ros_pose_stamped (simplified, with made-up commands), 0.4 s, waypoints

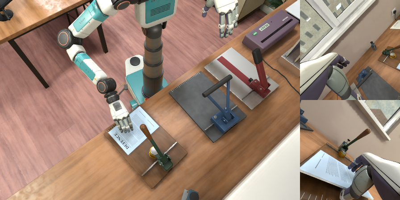R 465 -386 895, 49 1 -87, 87 1 49, 54, tips 16 12 120, 21 80 123, 4 80 123, -12 80 119, -28 82 106. L 450 -5 1369, 0 0 -100, -100 0 0, 93, tips 15 10 122, 21 -103 119, 4 -105 123, -13 -106 119, -28 -102 98. Camera 880 -476 1939, -42 21 -88, 46 89 0
right_pose: {position: {x: 0.4648, y: -0.3864, z: 0.8953}, orientation: {x: 0.679, y: 0.688, z: 0.181, w: 0.179}}
right_gripper: {position: 0.0537}
right_thumb: {thumb_x: 0.0165, thumb_y: 0.0116, thumb_z: 0.1197}
right_index: {index_x: 0.0212, index_y: 0.0801, index_z: 0.1231}
right_middle: {middle_x: 0.0040, middle_y: 0.0805, middle_z: 0.1228}
right_ring: {ring_x: -0.0124, ring_y: 0.0800, ring_z: 0.1190}
right_little: {little_x: -0.0278, little_y: 0.0819, little_z: 0.1064}
left_pose: {position: {x: 0.4495, y: -0.0053, z: 1.3686}, orientation: {x: -0.707, y: 0.707, z: 0.000, w: 0.000}}
left_gripper: {position: 0.0931}
left_thumb: {thumb_x: 0.0150, thumb_y: 0.0097, thumb_z: 0.1220}
left_index: {index_x: 0.0213, index_y: -0.1034, index_z: 0.1191}
left_middle: {middle_x: 0.0040, middle_y: -0.1049, middle_z: 0.1229}
left_ring: {ring_x: -0.0126, ring_y: -0.1056, ring_z: 0.1194}
left_little: {little_x: -0.0284, little_y: -0.1015, little_z: 0.0984}

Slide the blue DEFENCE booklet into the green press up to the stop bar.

right_pose: {position: {x: 0.4678, y: -0.3861, z: 0.8917}, orientation: {x: 0.688, y: 0.701, z: 0.135, w: 0.134}}
right_gripper: {position: 0.0555}
right_thumb: {thumb_x: 0.0146, thumb_y: 0.0098, thumb_z: 0.1195}
right_index: {index_x: 0.0214, index_y: 0.0800, index_z: 0.1226}
right_middle: {middle_x: 0.0041, middle_y: 0.0802, middle_z: 0.1226}
right_ring: {ring_x: -0.0123, ring_y: 0.0803, ring_z: 0.1191}
right_little: {little_x: -0.0279, little_y: 0.0821, little_z: 0.1064}
left_pose: {position: {x: 0.4516, y: -0.0047, z: 1.3682}, orientation: {x: -0.708, y: 0.706, z: 0.000, w: 0.000}}
